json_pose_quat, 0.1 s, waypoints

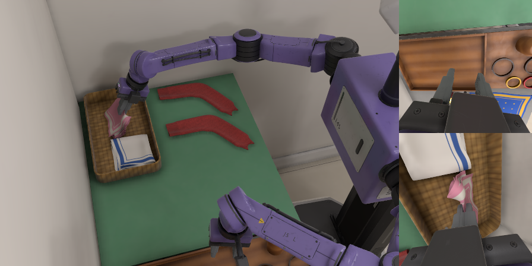R 749 -344 856, 45 3 -89, 89 7 45, 4. L 534 237 929, 9 0 -100, -98 19 -9, 44. Base. Camera 688 678 1976, -12 -61 -78, -98 19 1
{"right": {"position": [0.749, -0.344, 0.856], "rotation": [0.160, 0.661, 0.714, 0.169], "gripper": 0.004}, "left": {"position": [0.534, 0.237, 0.929], "rotation": [0.035, -0.637, 0.770, -0.029], "gripper": 0.044}, "base": [0.000, 0.000, 0.000]}

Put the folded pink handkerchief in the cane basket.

{"right": {"position": [0.718, -0.345, 0.813], "rotation": [0.118, 0.670, 0.722, 0.127], "gripper": 0.000}}
